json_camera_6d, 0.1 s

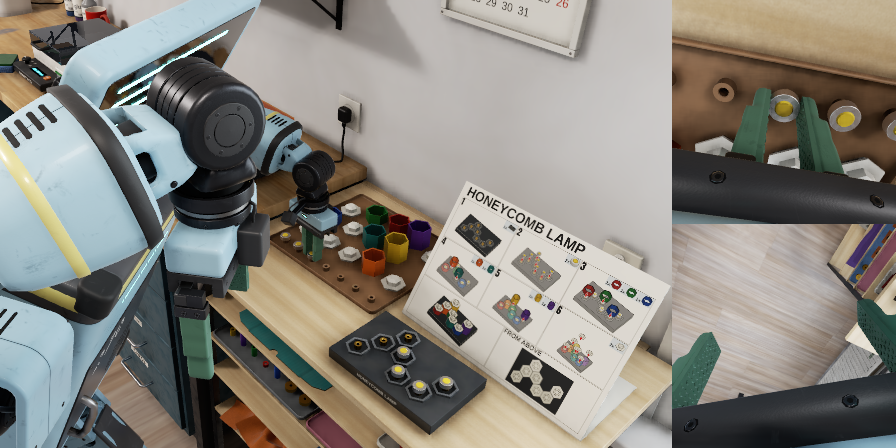R -107 88 631, -4 83 56, 15 -55 83, 110. L -53 63 1526, -3 83 55, -66 -43 62, 22. Base. Camera 927, 4 -83 -55
{"right": {"position": [-0.107, 0.088, 0.631], "rotation": [-0.988, -0.115, 0.101, 0.148, -0.545, 0.825], "gripper": 0.110}, "left": {"position": [-0.053, 0.063, 1.526], "rotation": [-0.754, 0.341, -0.562, -0.656, -0.434, 0.617], "gripper": 0.022}, "base": [0.000, 0.000, 0.000]}

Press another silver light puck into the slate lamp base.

{"right": {"position": [-0.107, 0.088, 0.631], "rotation": [-0.988, -0.115, 0.101, 0.148, -0.545, 0.825], "gripper": 0.110}, "left": {"position": [-0.053, 0.062, 1.526], "rotation": [-0.753, 0.340, -0.563, -0.657, -0.434, 0.617], "gripper": 0.000}, "base": [0.000, 0.000, 0.000]}
